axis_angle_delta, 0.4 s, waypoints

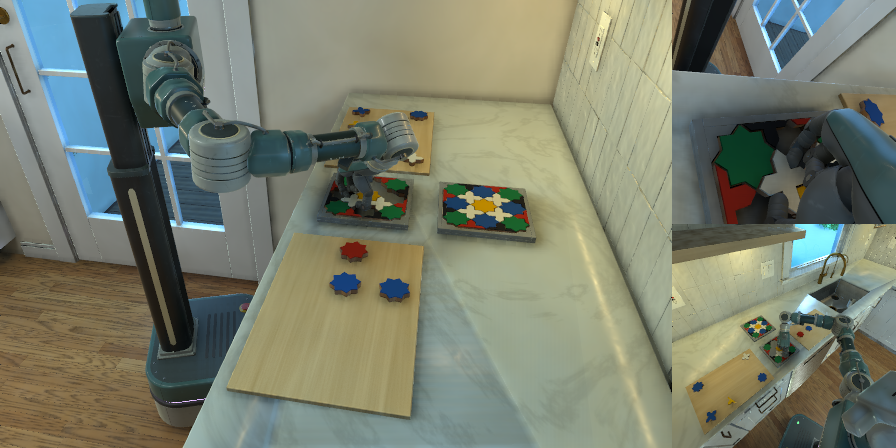R 427 -333 12, 0 0 -100, -44 90 0, 15, tips 17 26 107, 17 67 108, 6 45 62, -10 43 56, -22 42 51. Base. Camera 246 -1253 610, 12 81 -57, 99 -16 -1

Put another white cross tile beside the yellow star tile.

position: 0.0 0.0 -0.1; rotation: -0.03 -1.00 -0.01 0.1; gripper: 1.7; thumb: 0.0 -0.3 0.0; index: 0.0 0.1 0.0; middle: 0.0 0.0 0.0; ring: 0.0 0.0 0.0; little: 0.0 0.0 0.0
base: 0.0 0.0 0.0
